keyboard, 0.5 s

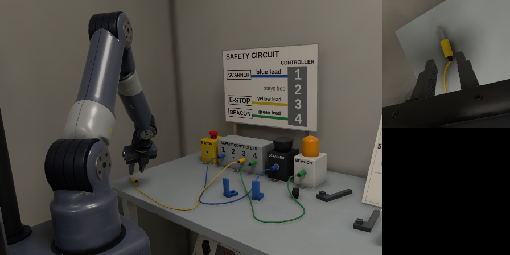R -229 403 1214, -29 82 49, 86 0 51, 30. Base. Camera 462, -1 21 98, 100 7 0

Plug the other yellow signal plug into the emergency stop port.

> a12 f30 w23 q4
